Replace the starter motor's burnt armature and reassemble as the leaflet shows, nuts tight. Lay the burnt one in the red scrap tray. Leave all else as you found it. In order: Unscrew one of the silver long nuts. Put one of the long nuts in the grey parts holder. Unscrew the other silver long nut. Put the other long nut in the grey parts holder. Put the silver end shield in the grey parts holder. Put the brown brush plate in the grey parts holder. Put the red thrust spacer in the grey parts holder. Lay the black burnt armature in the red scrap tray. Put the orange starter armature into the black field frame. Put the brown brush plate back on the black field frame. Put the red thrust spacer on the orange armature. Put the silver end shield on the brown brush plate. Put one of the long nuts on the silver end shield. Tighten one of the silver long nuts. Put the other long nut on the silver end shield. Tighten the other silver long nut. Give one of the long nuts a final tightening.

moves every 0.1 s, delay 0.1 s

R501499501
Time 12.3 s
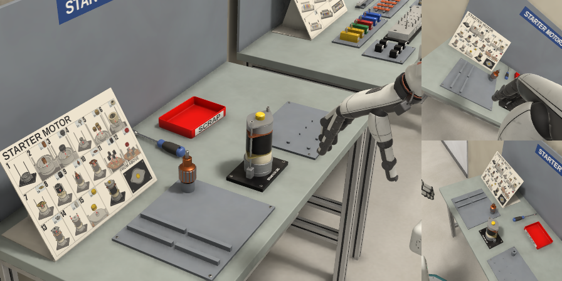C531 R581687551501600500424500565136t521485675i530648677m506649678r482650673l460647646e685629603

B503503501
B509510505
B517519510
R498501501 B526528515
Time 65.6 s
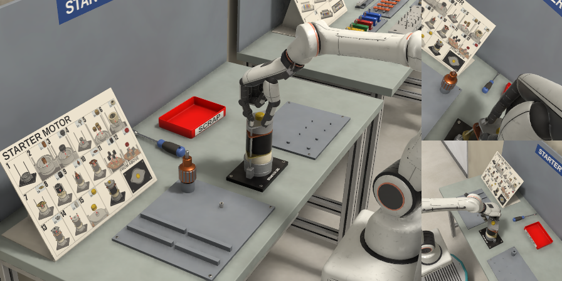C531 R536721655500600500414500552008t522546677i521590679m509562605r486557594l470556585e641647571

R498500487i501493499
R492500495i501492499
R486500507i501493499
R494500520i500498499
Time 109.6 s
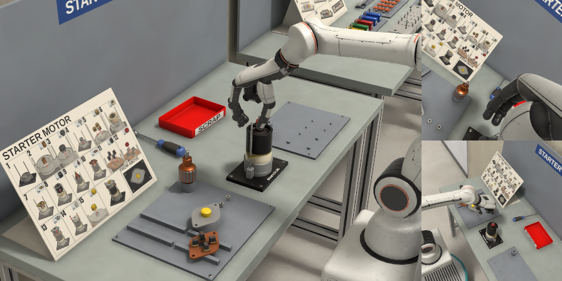C531 R533715648499600499414500551029t521541677i534591678m509592678r486557594l470555584e643647570

R520501542
R516500533
R512500524
R506500512
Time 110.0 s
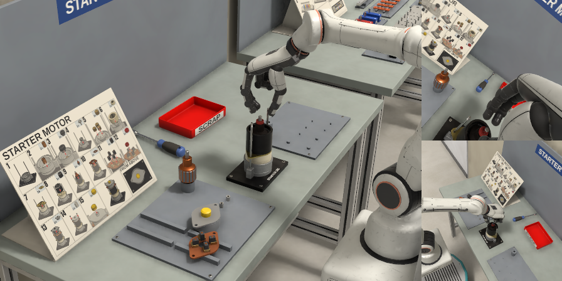C531 R540715663499600499414500551029t521541677i534591678m509592678r486557594l470555584e636646571

hold
hold
hold
hold
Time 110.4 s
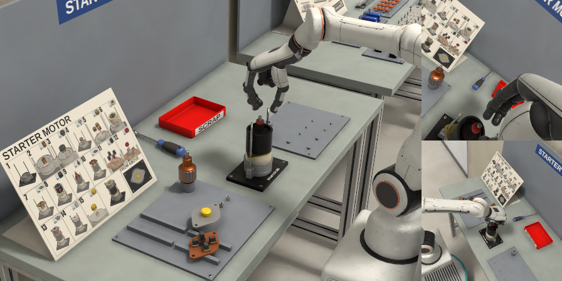C531 R542715666500600500414500551029t521541677i534591678m509592678r486557594l470555584e635645572

hold
hold
R500500499
hold
R500500500
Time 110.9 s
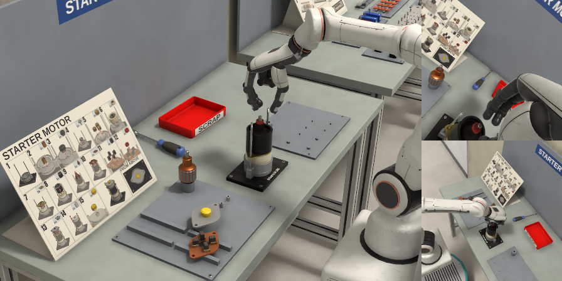C531 R542715666500600500414500551029t521541677i534591678m509592678r486557594l470555584e635645571

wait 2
R497505499
R493511498
R492516498
R494518498
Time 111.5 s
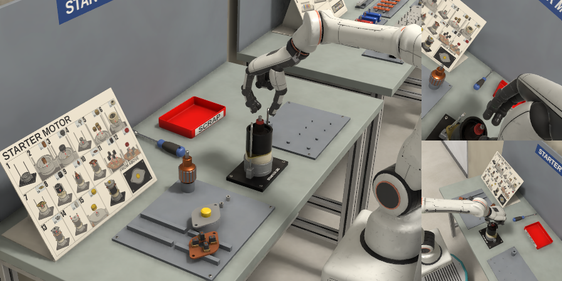C531 R540719666500600500414500551029t521541677i534591678m509592678r486557594l470555584e634645573

R497517499
R499513500
R500507500
hold
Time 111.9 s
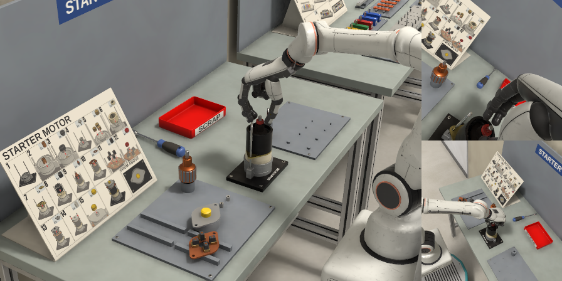C531 R538726665500600500414500551029t521541677i534591678m509592678r486557594l470555584e634645574

hold
R501500500t500503500i500498500m500498500
R501500500t500505500i500495500m500495500
hold
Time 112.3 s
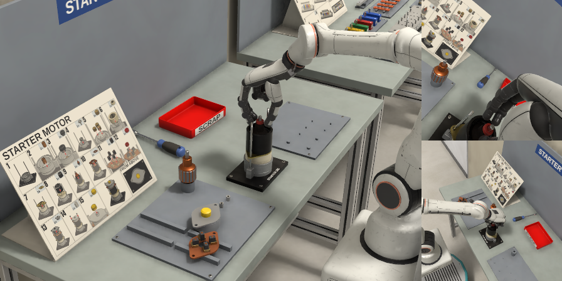C531 R538726665500600500414500551027t521542677i534591678m509591678r486557594l470555584e634645574

Rt500504500i500495500m500495500
Rt500504500i500495500m500495500
Rt500504500i500495500m500495500
Rt500501500i500495500m500495500
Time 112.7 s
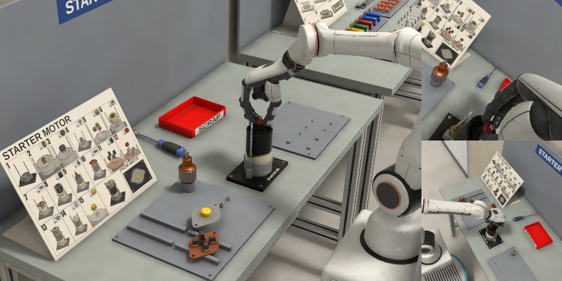C531 R538726665500600500414500551015t522547677i534583678m509584678r486557594l470555584e634645574

Rt500499500i500497500m500501500
Rt500505499i499499499m500498499r500500499
Rt501510497i499498499m500497498r500500496l501501497
Rt501509498i499499499l501501496
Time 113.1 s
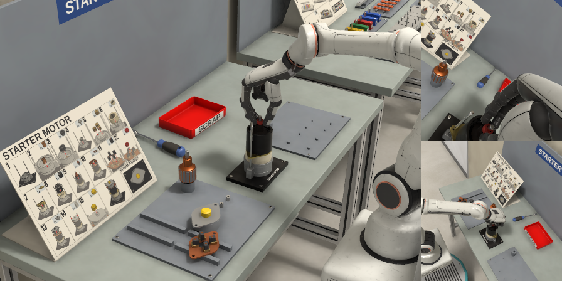C531 R538726665500600500414500551014t522548677i534582678m509584678r486557593l470556584e634645574

Rt500506499m500497499r500500496
Rt500505499r500500496l500501497
Rr500500496l500501497
Rr500501496l500501497
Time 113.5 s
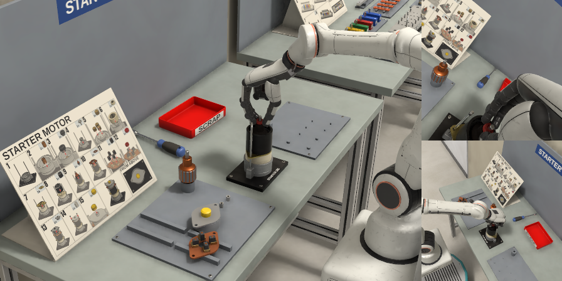C531 R538726665500600500414500551014t522548677i533583678m509584678r486557587l470557579e634645574

R500498500i500497499r500501496l500501497
R500489500l500501497
R500478500t500506498r499501497
R500466500500497500500r499502498
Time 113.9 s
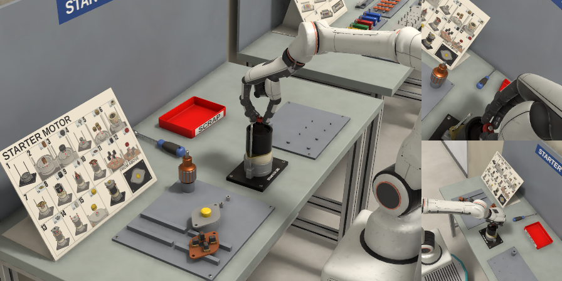C531 R538723665500600500414500551014t522548677i534582678m509584678r486558584l469558575e634645574

R499462498500494500500t500507498m499496498l500500499
R491474490500493499500r500502498l500501498
R482488481500493499500r500502498
R478495476499493500500r500502498
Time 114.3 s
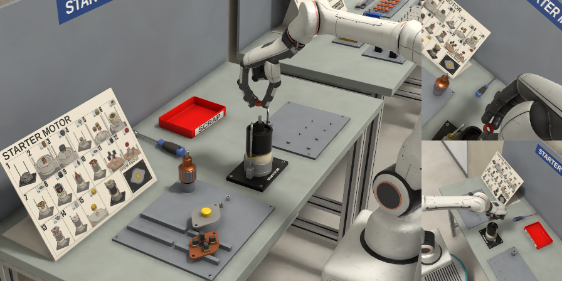C531 R534710661500600501410500543013t521549677i534582678m508584678r486560581l469559573e635645574

R478497474499492500500
R473498470500488500500
R468499465499485501500
R468500463499483501500
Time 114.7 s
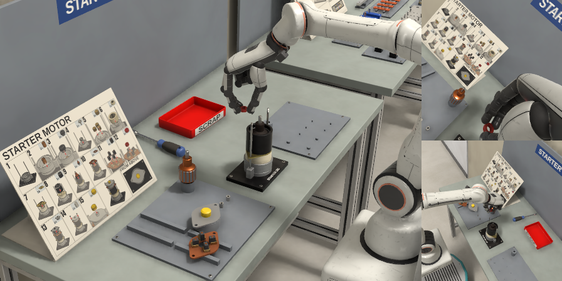C531 R522709647501600501404501527013t522549676i534582678m508584678r486561580l469560573e635644578

R469500465499482501500
R470500466499482501500
R471500468499482501500
R472500468498482501500
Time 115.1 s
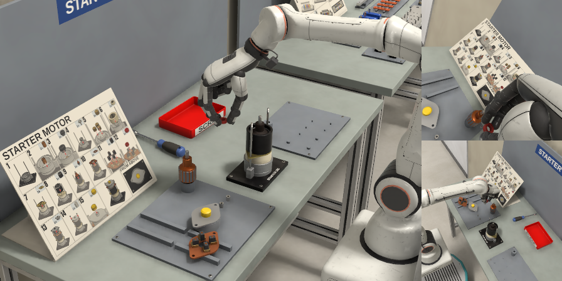C531 R509709632501600502400501499013t522549676i534581677m508584678r486561580l469560573e630643584

R473501469498482501500
R473502469499482501500
R473504470499482501500
R473508470498482501500
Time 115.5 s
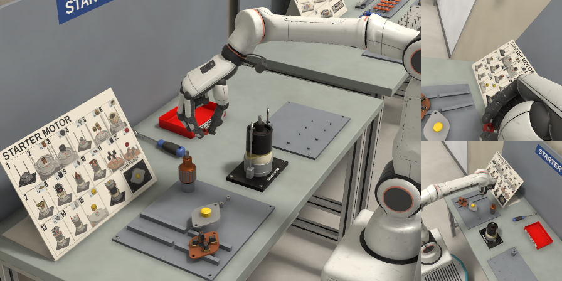C531 R496710619501600502404502472012t522549676i534581677m508584678r486561580l469560573e620643590

R474512471498482501500
R475518472499482501500
R476524473499482501500
R479531476498483501500
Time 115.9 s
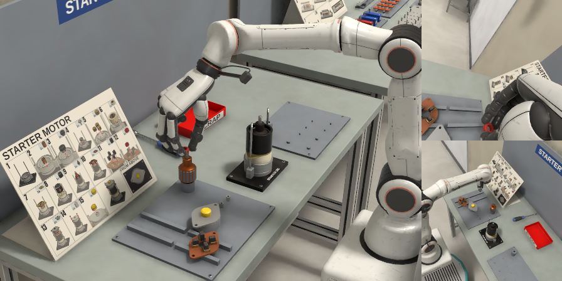C531 R486716607501600501414502449012t522549676i534581677m508584678r486561580l469560573e610643593

R483537480498483501500
R488544485499483501500
R491549490499484501500
R495550494499486501500
